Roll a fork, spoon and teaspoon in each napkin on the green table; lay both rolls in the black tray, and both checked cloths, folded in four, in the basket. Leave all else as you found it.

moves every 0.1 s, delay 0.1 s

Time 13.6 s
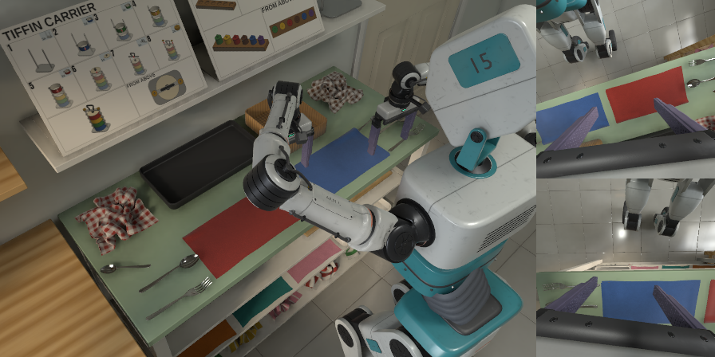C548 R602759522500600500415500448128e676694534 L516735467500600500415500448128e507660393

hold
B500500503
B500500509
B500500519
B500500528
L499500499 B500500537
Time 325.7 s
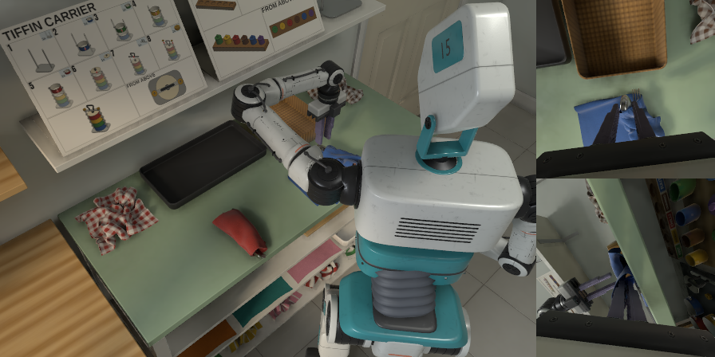C548 R573782522424498565463583458006e682779429 L552770540500600500576500565030e492695495

hold
R500499500
hold
hold
hold
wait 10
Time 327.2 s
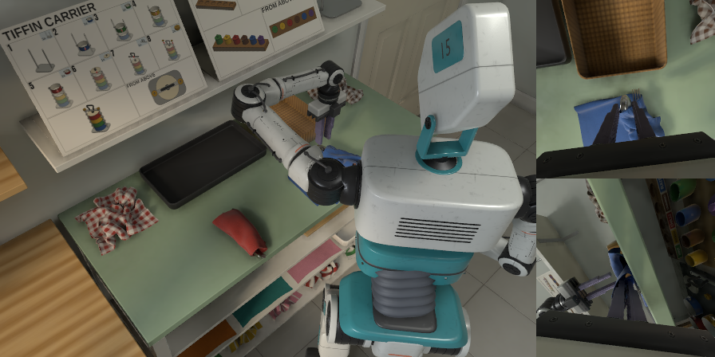C548 R573782522424499565463583459006e682779429 L552770540500600500576500565030e492695495

hold
hold
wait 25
R500499500503500498500
R500499500507500495500
R499499499510500492500
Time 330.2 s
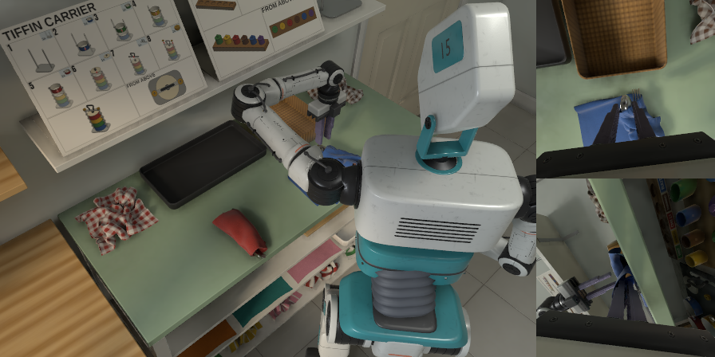C548 R573782522424498565465585460006e682779429 L552770540500600500576500565030e492695495

R499499499513500489500
R500499500514500489500
R499499500514500489500
R499499499515501488500e503499504
R499499499515501488500e502499502
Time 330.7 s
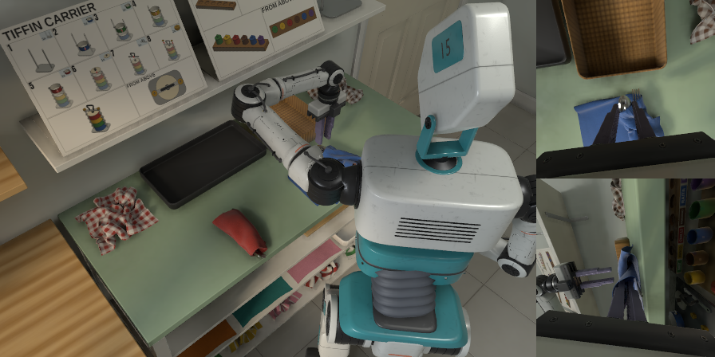C548 R573782521423498564482597482006e681779428 L552770540500600500576500565030e492695495

R499499499514500489500e496501496
R499498500514500489500
R499499499514500489500
R499499499515500488500
R499499499515500488500
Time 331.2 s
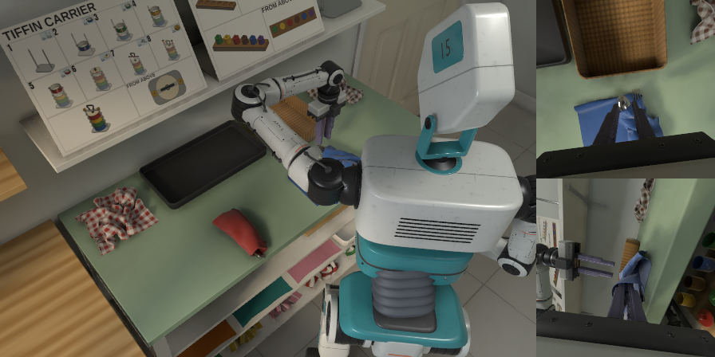C548 R572782521423498564505599509006e682779429 L552770540500600500576500565030e492695495

R499499500514501489500
R499500500514501489500
R499499499514500488500
R499499499514500488500
R499499499515501489500
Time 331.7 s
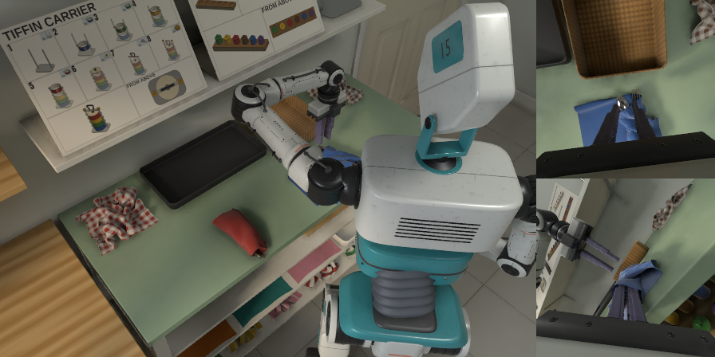C548 R572782521423498564527589535006e680780428 L552770540500600500576500565030e492695495

R499499499515501489500
R500499500514500489500
R499499499514500488500
R499500499514500488500
R499500500514501489500
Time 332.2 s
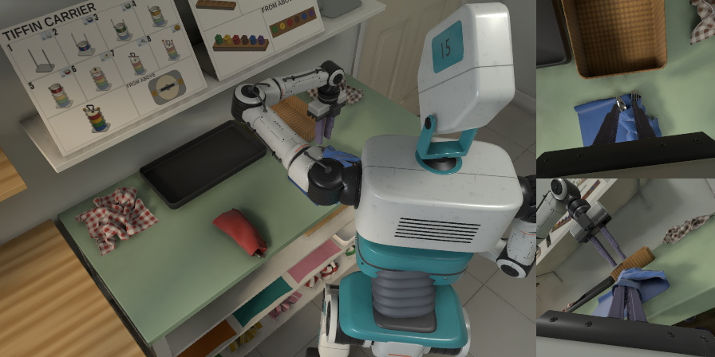C548 R572781520423498564546568557006e680780428 L552770540500600500576500565030e492695495

R500500500515501489500
R500500499515500489500
R499500499514500488500
R499499500514500488500
R499499500514501488500
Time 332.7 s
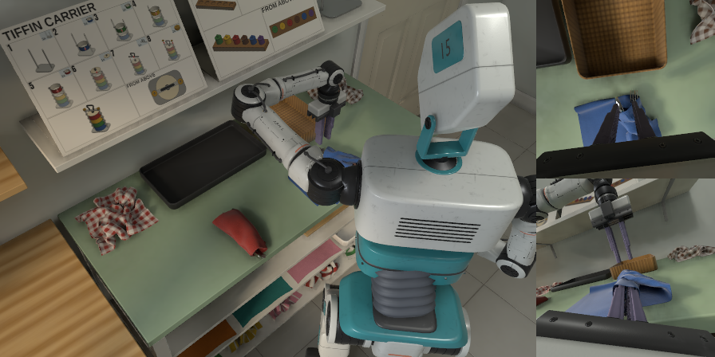C548 R571782520423497564559538571006e680780428 L552770540500600500576500565030e492695495

R500500500514501489500
R500500499514500489500
R500500499514500488500
R499500500515501488500
R499500500515501489500
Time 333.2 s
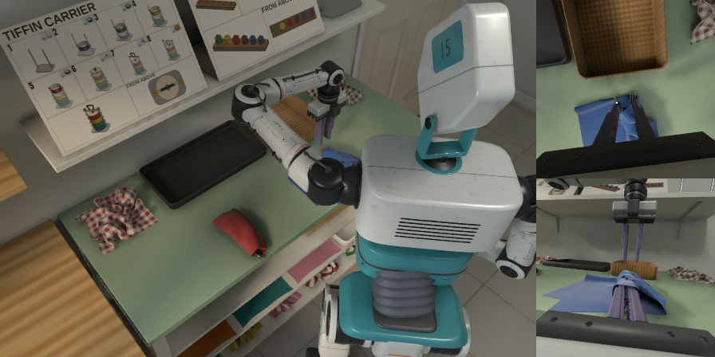C548 R571782520423498564564504577006e680780427 L552770540500600500576500565030e492695495

R499500499514500489500
R500500499514500488500
R500500500514501488500
R500500500514501488500
R499500500514501488500
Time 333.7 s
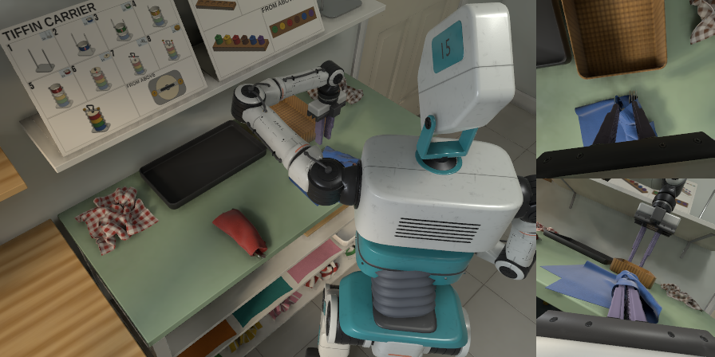C548 R571782520424498565562468572006e679780427 L552770540500600500576500565030e492695495

R499500499514500488500
R499500499514500489500
R500500500511500491500
R500500500508500494500
R500499500504500497500
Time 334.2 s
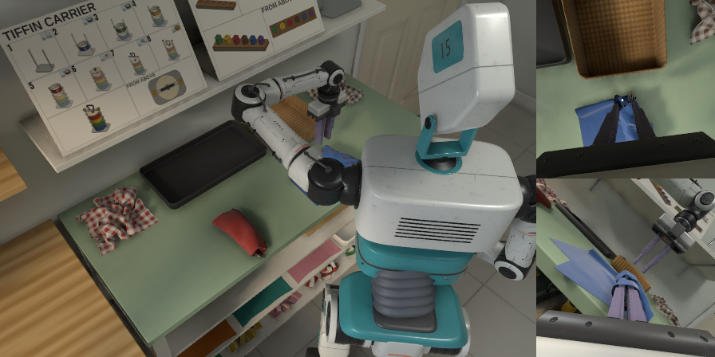C548 R570782519424498565552439560006e679780427 L552770540500600500576500565030e492695495

hold
hold
R500500500
hold
hold
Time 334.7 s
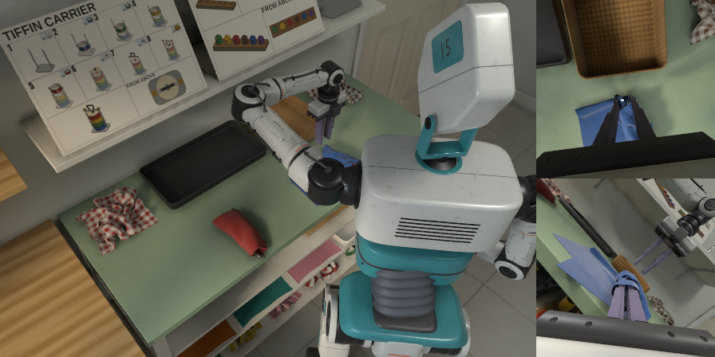C548 R570782519424498565550436558006e679780427 L552770540500600500576500565030e492695495

hold
hold
hold
R500500500501500500500
hold
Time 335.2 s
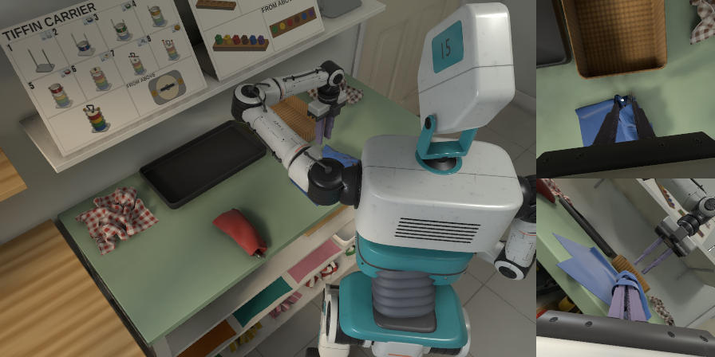C548 R570782519424498565551436558006e679780427 L552770540500600500576500565030e492695495

hold
hold
hold
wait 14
L502500498500499501508
L504500496500499501529
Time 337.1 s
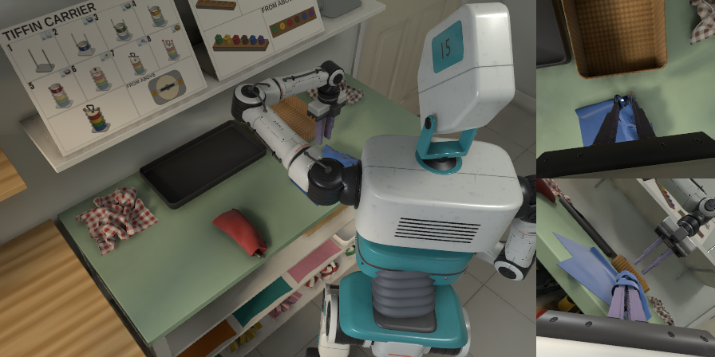C548 R570782520424498565550435557006e678780427 L552770540500600500576500565030e492695495

L508500493500498500500
L511500491500496500540
L513500489499495500525
L514501487499495500519
L513503488500496500500
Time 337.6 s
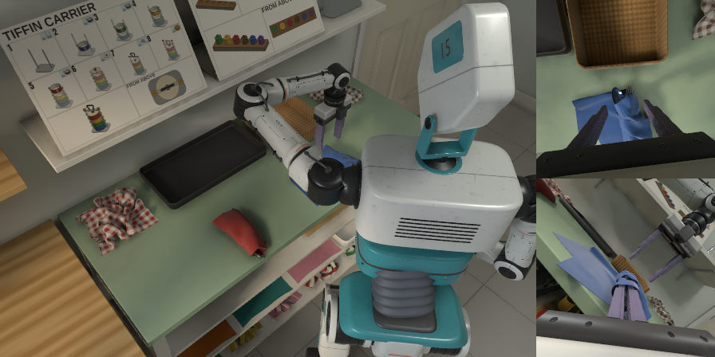C548 R570782520424498565550435557006e678780427 L557770536499600500572501569083e494695496

L512506490500497500500
L510508492
L507510493
L505508495
L503505497
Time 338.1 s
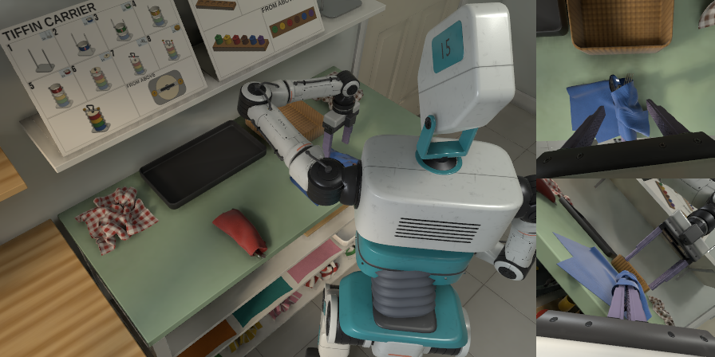C548 R570782520424498565550435557006e678780427 L563774530499600500569501573095e496696498

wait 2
L500500500
hold
L500501500
L500504500
L500508500
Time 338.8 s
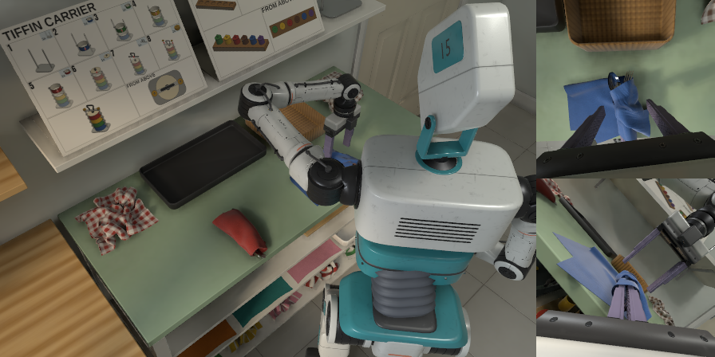C548 R570782519424498565550435557006e678780427 L563775529499600499569501573095e497697498

L500513500
L500518500e502505502
L500520500e502506502
L500520500e502508502
L500515500e501506501
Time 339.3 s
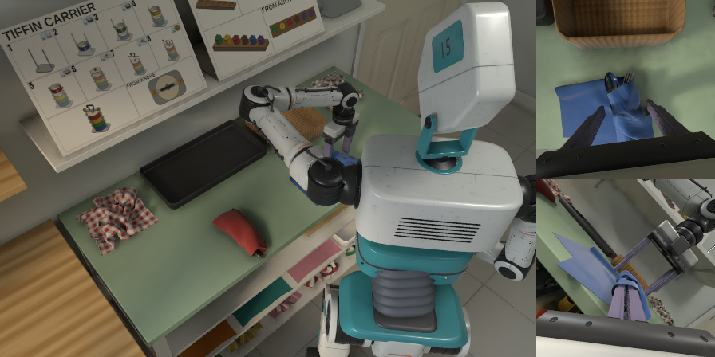C548 R570782519424498565550435557006e678780426 L563784529499600499569501573095e497699499

L500510500
hold
L500501500
hold
hold
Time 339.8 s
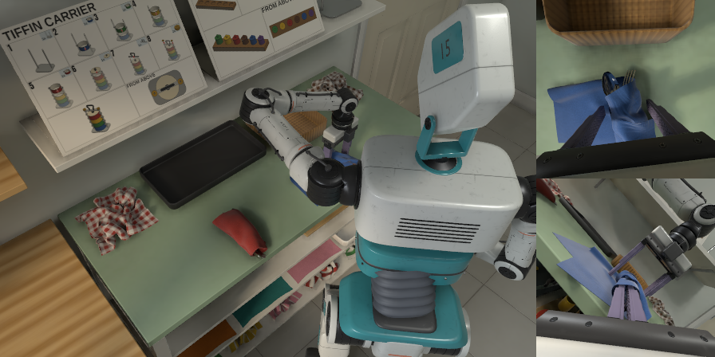C548 R570782519424498565550435557006e678781427 L563788529499600499569501573095e498701499

hold
L499500499500500500497
L499500499500500500496
L499500499
L499500499500500500497
L499500499
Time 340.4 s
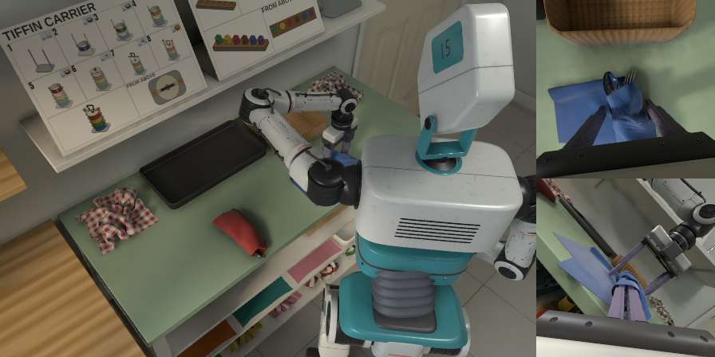C548 R570782520424498565550435557006e678781427 L563788529499600499569501573088e497701499

L499500499500500500497
L499500499
L499500499500500500497
L499500499
L499500499500500500497
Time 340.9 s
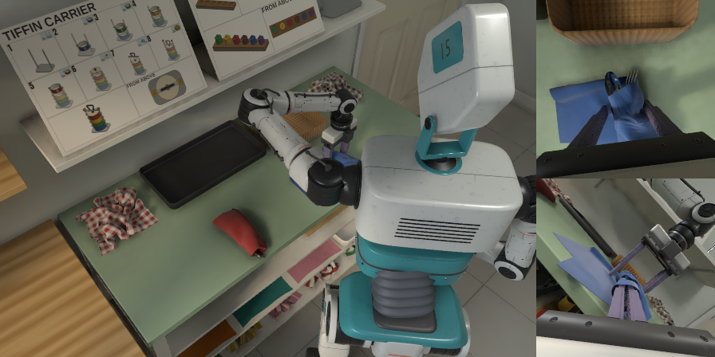C548 R570782519424498565550435557006e678781427 L562788529500600499569501573082e497701499

L499500499
L499500499500500500497
hold
L499500500500500500497
hold
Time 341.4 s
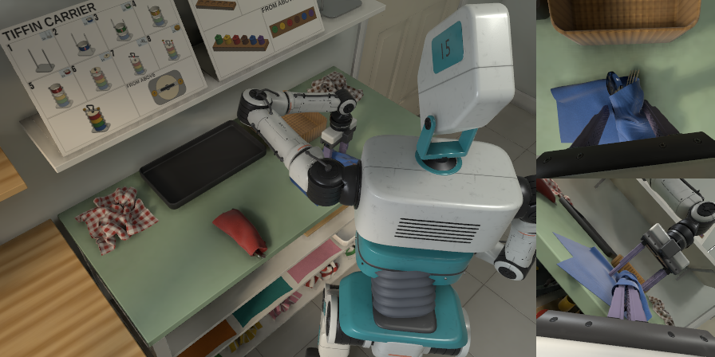C548 R570782519424498565550435557006e678781427 L562788528500600500569501573073e496701498

L500500500500500500497
hold
L500500500500500500497
hold
L500500500500500500497
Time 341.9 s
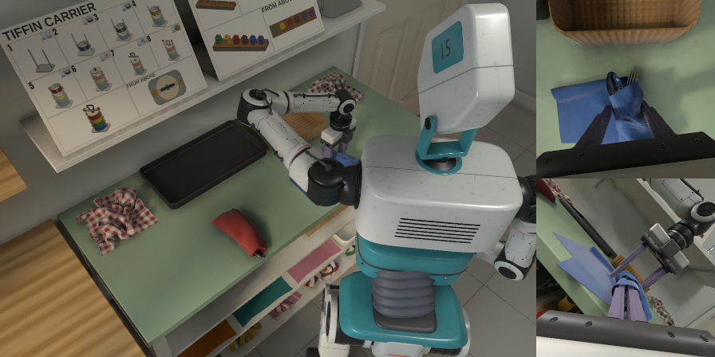C548 R570782519424498565550435557006e678781427 L562788528500600500569501573067e496701498

hold
L500500500500500500497
hold
L500500500500500500497
hold
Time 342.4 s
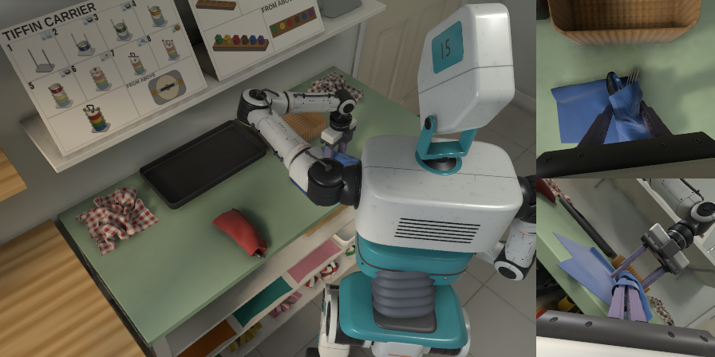C548 R570782519424498565550435557006e678781427 L562788528500600500569501573058e496701498

L500500500500500500497
hold
L500500500500500500497
hold
L500500500500500500497
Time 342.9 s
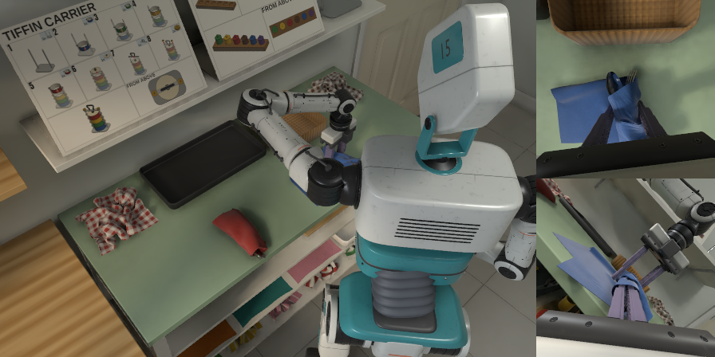C548 R570782519424498565550435557006e678781427 L562788528500600500569501573052e496701498

hold
L500500499500500500497
hold
L500500500500500500497
hold
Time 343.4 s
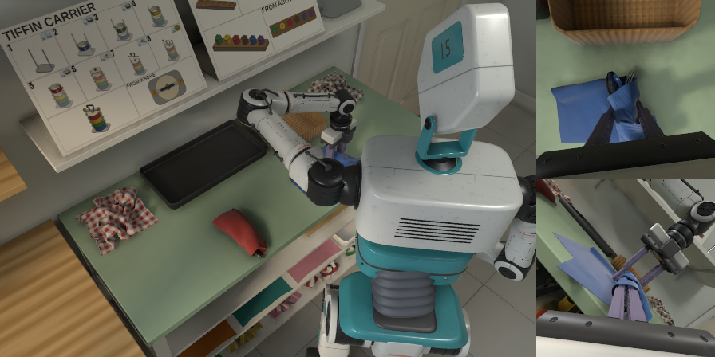C548 R570782519424498564550435557006e678781427 L562788528500600500569500573043e496701498

L500500500500500500497
hold
L500500500500500500497
hold
L499500500500500500497
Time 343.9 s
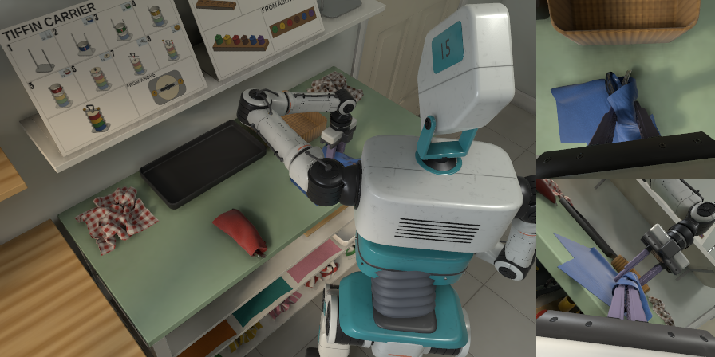C548 R570782519423497564550435557006e679781427 L562788528500600500569500573038e496701498

hold
L500500499500500501497
hold
L499500499500500500497
hold
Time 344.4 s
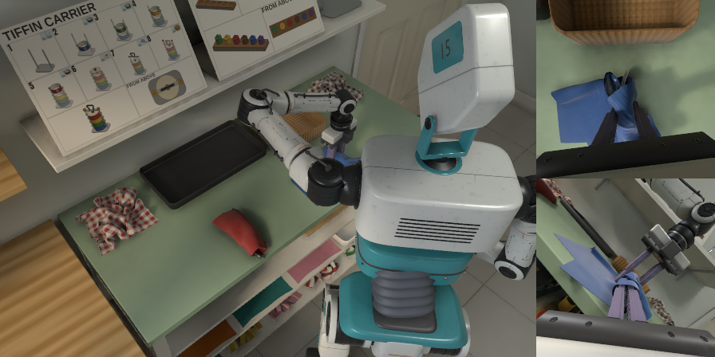C548 R570782519423497564550435558006e679780427 L562788528499600500569500573030e496701498

L499501500499500500497
hold
hold
hold
hold
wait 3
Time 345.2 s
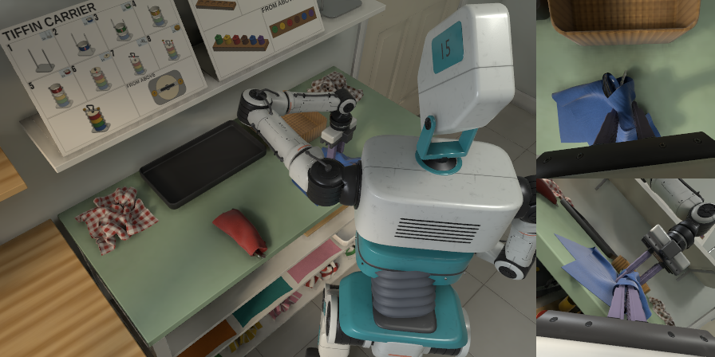C548 R570782519423497564550435558006e679780427 L562788528500600499569501573028e496701498

L500500499
hold
hold
hold
hold
L499501499
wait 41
R501500501497501502506
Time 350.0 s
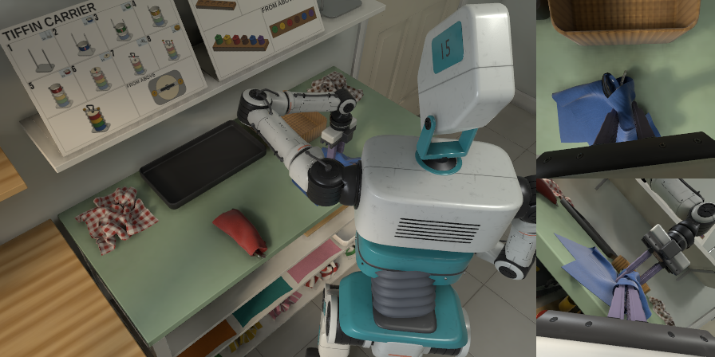C548 R570782519423497564550435558006e679780427 L562788528500600499569501573028e496701498

R501500501494501504510
R501500501494501505504
hold
hold
R499500499500500500500 L500500501
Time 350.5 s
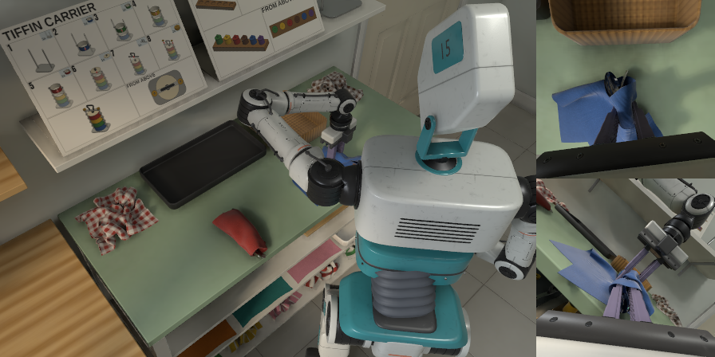C548 R570782519423498564554443562010e679780427 L562788528500600499569501573028e496701498

hold
hold
hold
hold
hold
hold
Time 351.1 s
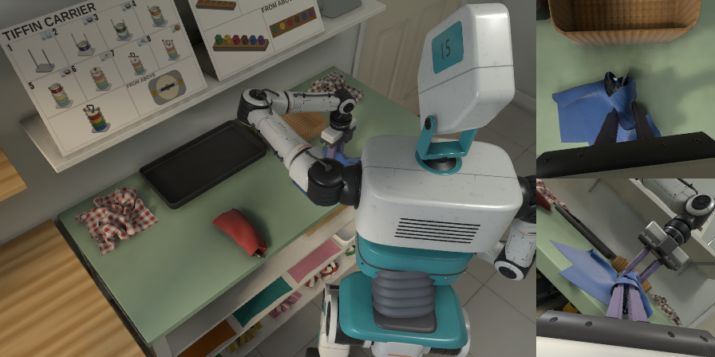C548 R570782519423498564554443562009e679781427 L562788528500600499569501573028e496701498

hold
hold
hold
hold
hold
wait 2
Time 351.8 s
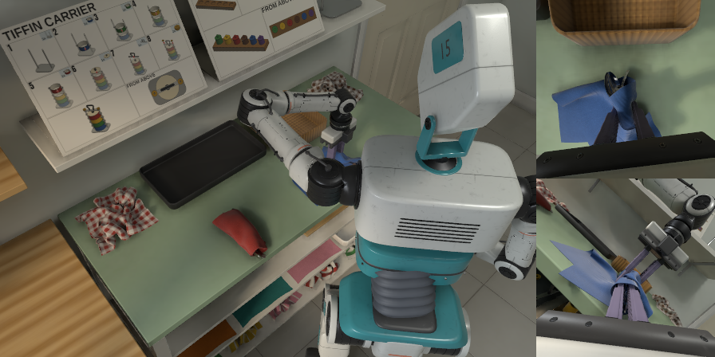C548 R570782519423498564554443562009e679781427 L562788528500600499569501573028e496701498

hold
hold
R500500500498500502504
R501500501495500505500
R501501501491500507500
R502501500489501508500
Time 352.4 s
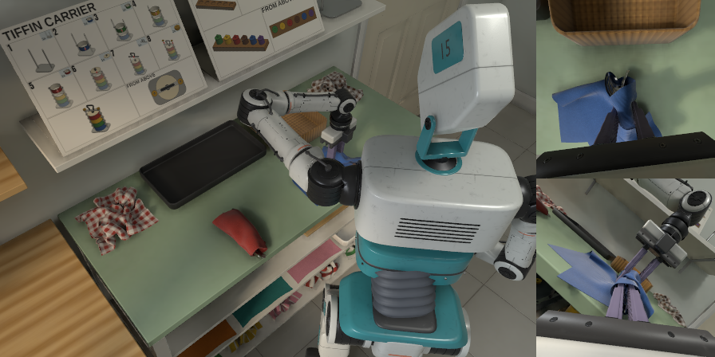C548 R570782519423497564556449565011e678781427 L562788528500600499569501573028e496701498

R502501499490501508500
R503502498492500508500
R504502497493500506500
R505502496494500504500
R506501495496500503500 L500500500
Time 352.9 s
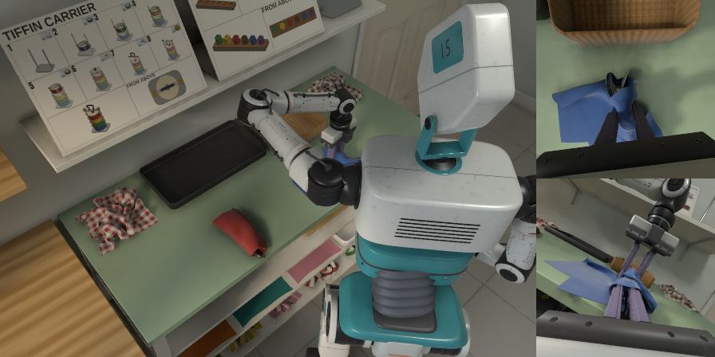C548 R572783518424498565562468571013e679781425 L562788528500600499569501573028e496701498

R508501494498500502500
R508500493499500502500
R507500494499500502500
R507501494498500501500
R507501494498500501500
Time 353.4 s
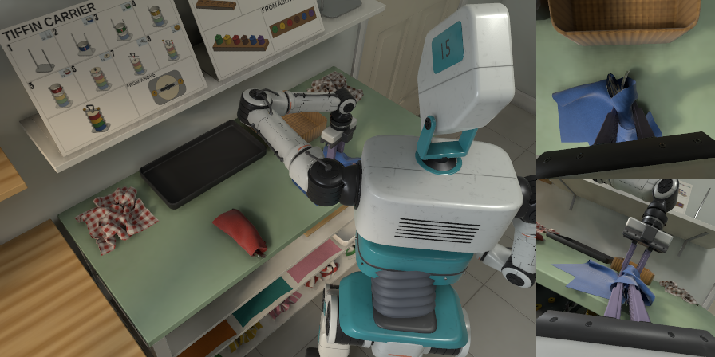C548 R576783515424497565563474573013e682780421 L562788528500600499569501573028e496701498

R506501495
R504501497499500501500
R502500498
hold
hold
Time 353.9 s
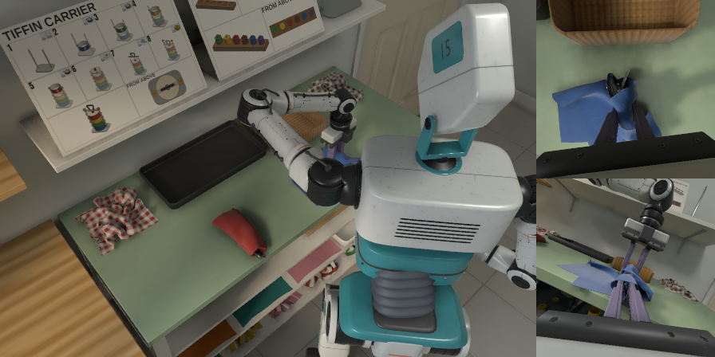C548 R578783513424498565564476573013e684779418 L562788528500600499569501573028e496701498

hold
R501500499
R504500497
R507500495
R508500493499500501500
R509501492
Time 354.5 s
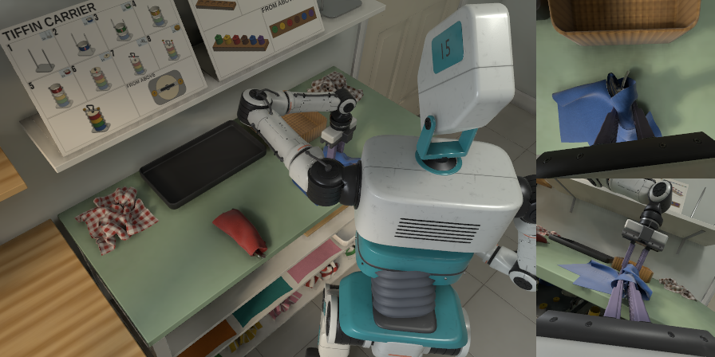C548 R579783512424498565564476573013e685779417 L562788528500600499569501573028e496701498

R509500492499500501500
R509500492499500501500
R509501492499500501504
R509500493499500502500
R509499493498500502507e505496490
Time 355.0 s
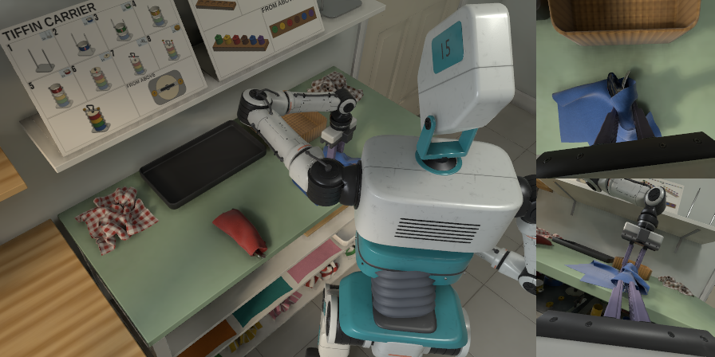C548 R584784507424498565564479574013e689777411 L562788528500600499569501573028e496701498

R507499494e504497492
R505499496499500501500e503498495
R502500498499500501500e501499498
Re500500499
hold
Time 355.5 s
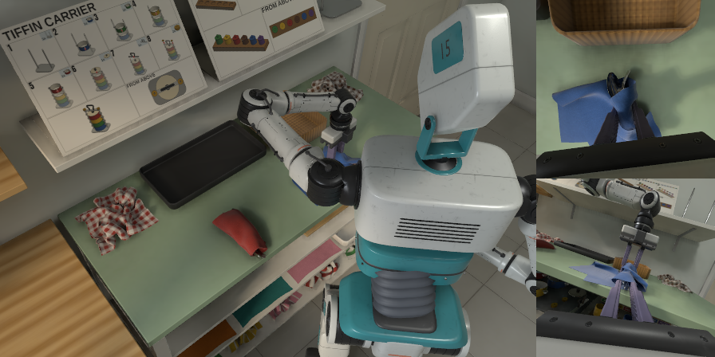C548 R588783505424498565565483574020e692775408 L562788528500600499569501573028e496701498

hold
L500500500500500500513
hold
hold
hold
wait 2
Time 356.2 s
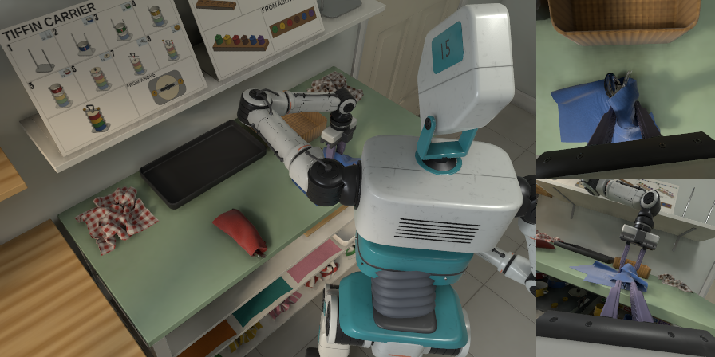C548 R588783505424498565565483574020e691775408 L562788528500600499569501573041e496702498

hold
hold
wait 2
L500499500
hold
hold
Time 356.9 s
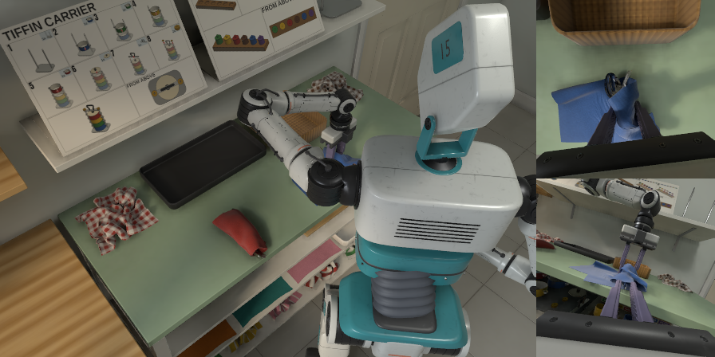C548 R588783505424498565565483574020e691775408 L562787528500600499569501573041e496702498

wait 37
L500500500500500500516
L500496500
L501491500500500500520
L501485500
L501482501500501500500
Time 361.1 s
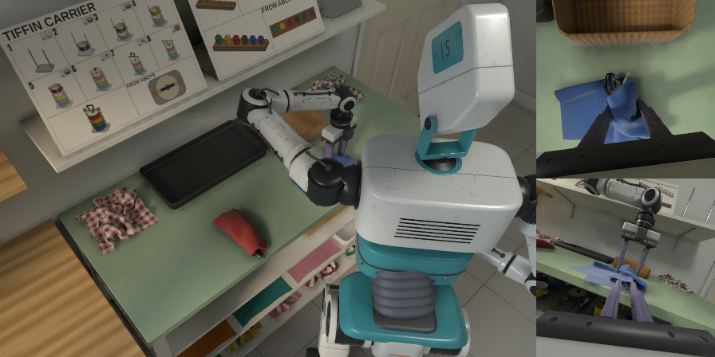C548 R588783505424498565565483574020e691775408 L562785528500600499569501573061e496701498

L502478501500505500497
L504476501500509500492
L507474501500513500500
L508474501500516500489
L507479501500513500500e506488502
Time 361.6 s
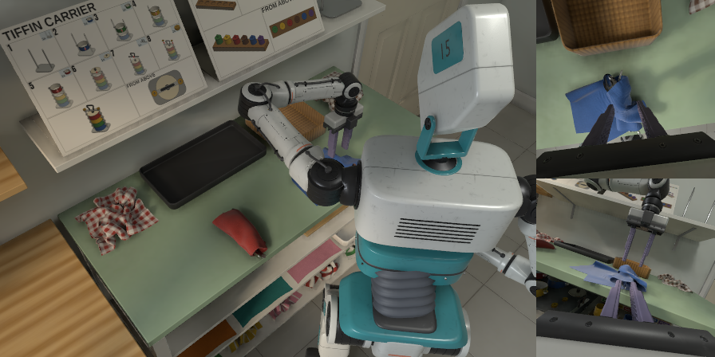C548 R588783505424498565565483574020e691775408 L565772529500600500579501561050e497696498

L505486501500509500500
L502494500
hold
L500500500
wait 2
R499498501500499500500
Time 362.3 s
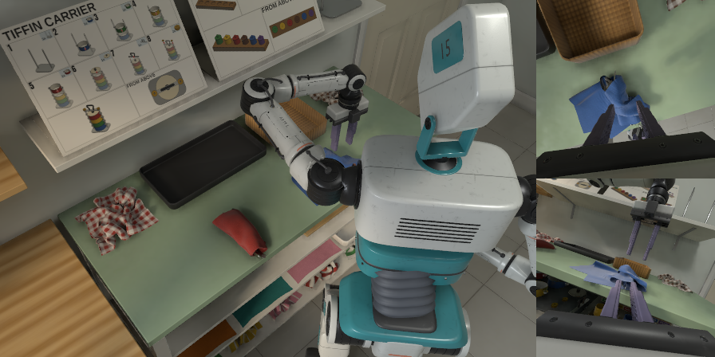C548 R588783505424498565565483574020e691775408 L566766529500600500586500551050e498693498

R497494501502498501500
R493489502504497502500
R489483503506496502500
R485477502508495502500e495504514
R482471500510493503500e494505518
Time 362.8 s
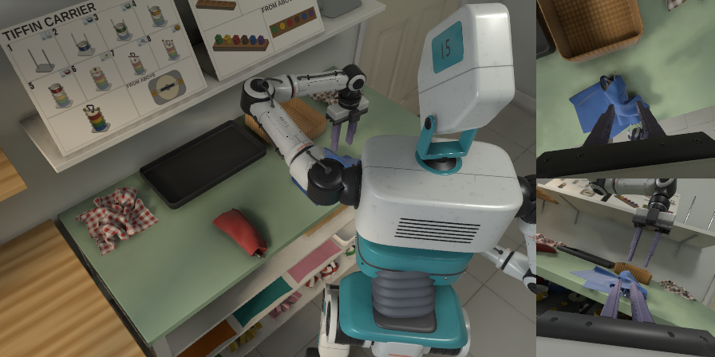C548 R585779505422493562562480576020e691776412 L566766529500600500586500552050e498693498

R478467498511491504500e494504524
R476464496513489503500e494503529
R474461492515487503500
R472460487516485502500
R471461482517484501500
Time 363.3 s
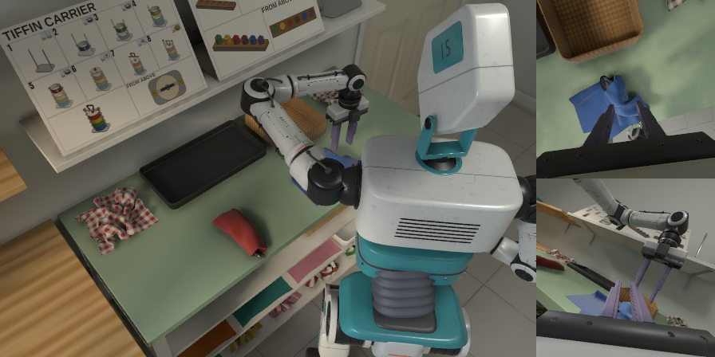C548 R572760504413475543549465580020e688778425 L566766529500600500586501552050e498693498

R471463476519482500500e490495541
R471467470519481499500e489492543
R473473466520480496500e490488547
R476481463521478494500e490483548
R479490462522478491500e489478549
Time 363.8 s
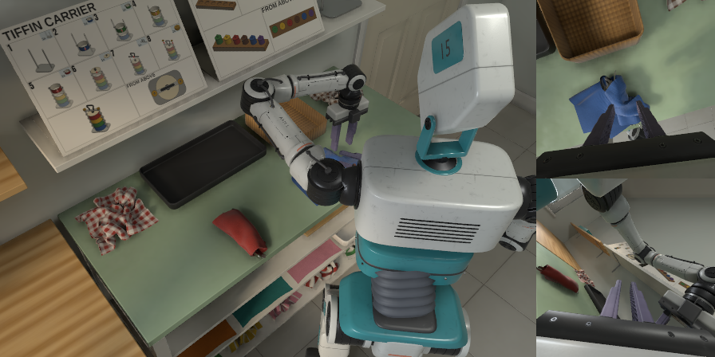C548 R556741489405469500521436574020e683774449 L566767529500600500586501552050e498693498

R483498461522479489500e489473548
R488508464522479486500e489469546
R493516469523480483500e487465544
R499524476523482481500
R504530484523483480500
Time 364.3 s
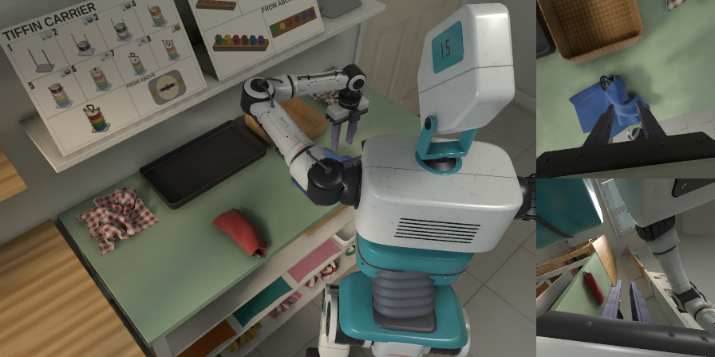C548 R548742470411502455478412541020e677759475 L566766529500600500586501552050e498693498

R510532493523485478500
R515533503523488477500
R519533512523491477500
R522530520523493477500
R524525526523495477500
